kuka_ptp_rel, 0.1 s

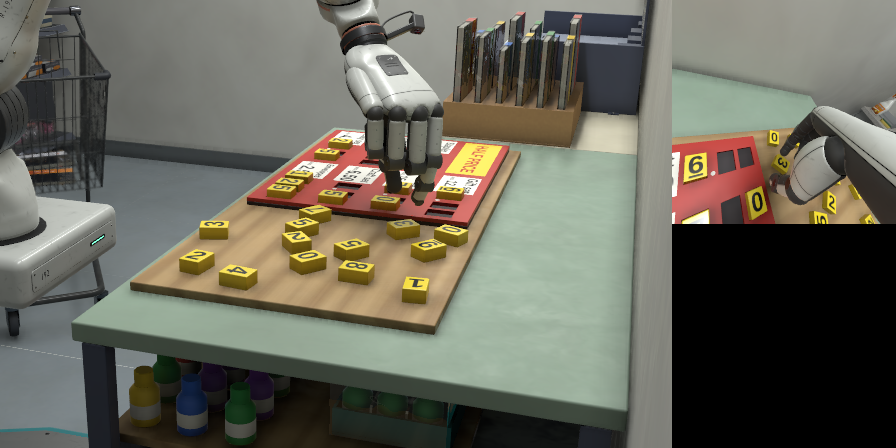R joints -11 19 93 -57 61 62, 712 27 934, 3 -1 -100, 70 -71 2, 21, tips 21 37 176, 21 97 178, 9 62 105, -14 57 94, -30 56 85. Torso joints 396. Base. Camera 949 -1244 1319, -24 91 -33, 96 26 2

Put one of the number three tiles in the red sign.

PTP_REL {A1 0.62, A2 0.47, A3 -0.23, A4 -0.17, A5 0.23, A6 0.49}
GRIP(21.1)
